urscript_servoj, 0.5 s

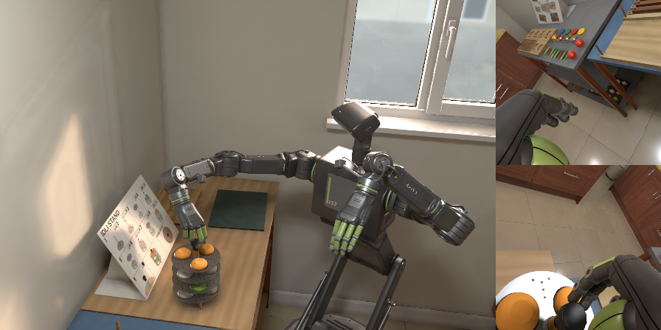R joints 97 41 -83 48 121 -88 -67, 589 -287 231, 0 0 -100, 21 98 0, 27, tips 15 26 124, 23 68 125, 6 68 125, -10 40 63, -21 39 57. L joints 114 41 -68 91 80 -103 47, 502 202 423, 0 0 -100, -100 0 0, 96, tips 15 12 123, 21 -106 124, 4 -106 125, -13 -107 122, -28 -104 102. Torso joints 395. Base. Camera 1534 669 1194, -70 -55 -45, -63 78 3
servoj([1.6923, 0.7083, -1.4446, 0.8460, 2.1047, -1.5375, -1.1623]) # right
rq_move(183) # right
set_thumb([0.015, 0.026, 0.124]) # right
set_index([0.023, 0.068, 0.125]) # right
set_middle([0.006, 0.068, 0.125]) # right
set_ring([-0.010, 0.040, 0.063]) # right
set_little([-0.021, 0.039, 0.057]) # right
servoj([1.9926, 0.7197, -1.1924, 1.5949, 1.4043, -1.8017, 0.8252]) # left
rq_move(0) # left
set_thumb([0.015, 0.012, 0.123]) # left
set_index([0.021, -0.106, 0.124]) # left
set_middle([0.004, -0.106, 0.125]) # left
set_ring([-0.013, -0.107, 0.122]) # left
set_little([-0.028, -0.104, 0.102]) # left
set_torso([0.395])
set_base([0.000, 0.000, 0.0000])

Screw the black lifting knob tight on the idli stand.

servoj([1.7882, 0.9346, -1.5994, 1.3654, 1.7897, -1.1066, -0.2059]) # right
rq_move(226) # right
set_thumb([0.016, 0.038, 0.122]) # right
set_index([0.023, 0.062, 0.124]) # right
set_middle([0.006, 0.062, 0.123]) # right
set_ring([-0.010, 0.041, 0.058]) # right
set_little([-0.021, 0.039, 0.053]) # right
servoj([1.9930, 0.7189, -1.1925, 1.5922, 1.4041, -1.8017, 0.8235]) # left
set_base([0.000, 0.000, 0.0001])
